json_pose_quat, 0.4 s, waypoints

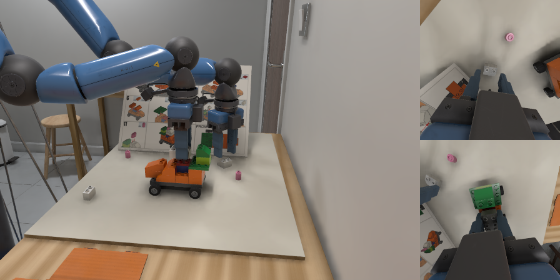R 551 22 113, 0 0 -100, 8 -100 0, 31. L 628 177 58, 0 0 -100, -64 -77 0, 42. Base. Camera 743 -614 396, -18 92 -36, 98 20 1
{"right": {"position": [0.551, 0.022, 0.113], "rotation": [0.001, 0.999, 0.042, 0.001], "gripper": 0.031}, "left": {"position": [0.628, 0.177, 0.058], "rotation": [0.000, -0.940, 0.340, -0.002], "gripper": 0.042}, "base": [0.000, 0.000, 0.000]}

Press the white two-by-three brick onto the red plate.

{"right": {"position": [0.551, 0.022, 0.105], "gripper": 0.000}, "left": {"position": [0.630, 0.176, 0.034], "rotation": [-0.001, -0.938, 0.345, 0.004]}}
